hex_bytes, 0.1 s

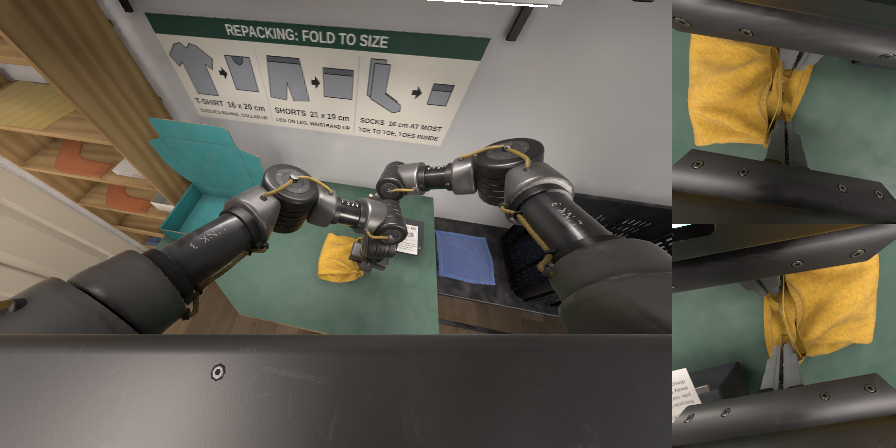R 107 710 376, -15 98 -11, -97 -13 20, 2. L 89 710 292, -10 99 13, 95 13 -29, 2. Base. Head 0 57. Camera 764, 0 84 54, 100 0 0

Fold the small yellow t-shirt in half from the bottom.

8017CB7EE8277F97F6F4280883A7F37E38087F0FFF800800800800800
